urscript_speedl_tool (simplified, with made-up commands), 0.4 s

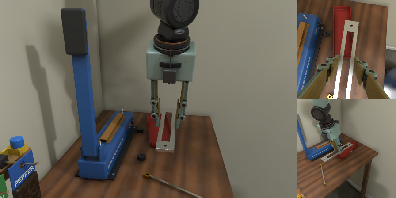R 62 284 648, 2 95 31, 99 2 -12, 47. Camera 400, 0 32 95, 100 -1 0

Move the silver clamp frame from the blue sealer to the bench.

speedl(in_tool([-0.065, 0.123, 0.120, 0.00, 0.00, 0.00]), a=5)
rq_move(201)
